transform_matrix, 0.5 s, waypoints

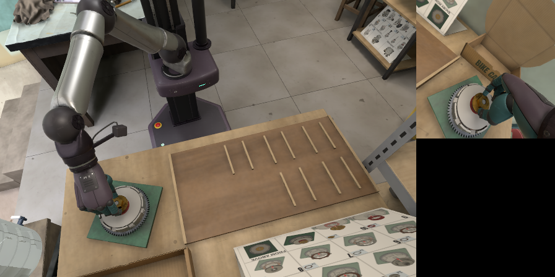R 645 -274 89, 1 0 -100, 100 4 1, 17, tips 12 24 124, 17 69 126, 7 43 71, -10 40 63, -21 39 56. Camera 911 -68 689, -53 11 -84, 29 95 -6
matrix: -0.043 0.999 0.006 0.645 0.999 0.043 0.002 -0.274 0.002 0.006 -1.000 0.089; gripper: 0.017; thumb: 0.012 0.024 0.124; index: 0.017 0.069 0.126; middle: 0.007 0.043 0.071; ring: -0.010 0.040 0.063; little: -0.021 0.039 0.056

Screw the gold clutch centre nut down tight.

matrix: -0.042 0.999 0.004 0.645 0.999 0.042 0.001 -0.275 0.001 0.004 -1.000 0.090; gripper: 0.000; thumb: 0.018 0.061 0.111; index: 0.020 0.040 0.114; middle: 0.007 0.044 0.066; ring: -0.010 0.041 0.060; little: -0.021 0.041 0.054
